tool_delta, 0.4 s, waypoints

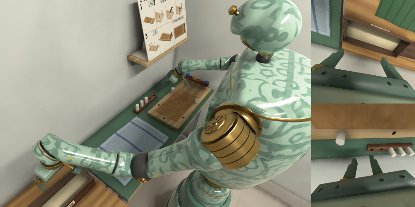R 113 778 1057, -49 85 18, -35 0 -94, 37. L -325 702 366, -22 97 13, -49 1 -87, 110. Base. Camera 882, 4 67 74, 100 -6 0

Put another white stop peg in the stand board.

R434624560499500499500 L500500500
